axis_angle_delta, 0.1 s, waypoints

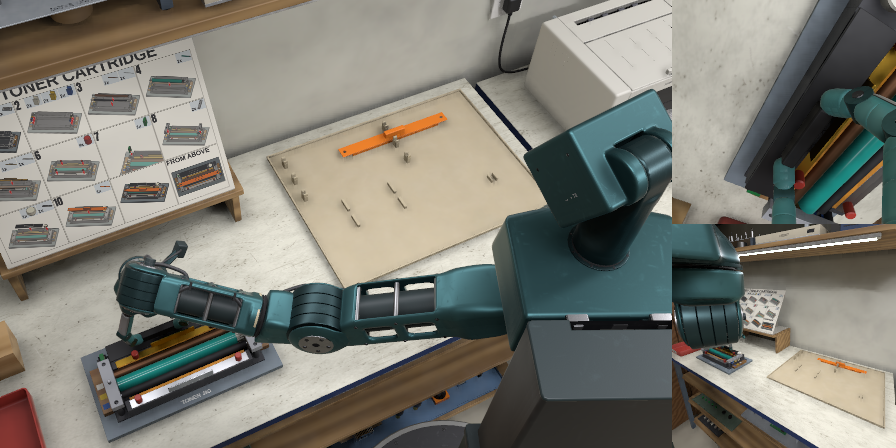R 216 601 68, 5 1 -100, -92 -39 -5, 115, tips 0 -115 132, 34 19 153, -37 22 153. Base. Camera -452 328 1252, 59 -4 -80, -3 -100 3

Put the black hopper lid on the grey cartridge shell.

position: 0.0 0.0 -1.4; rotation: 0.07 0.10 0.99 0.5; gripper: 10.0; thumb: 0.0 -0.1 -0.1; index: -0.1 0.0 0.0; middle: 0.7 -0.4 0.0
base: 0.0 0.0 -0.1
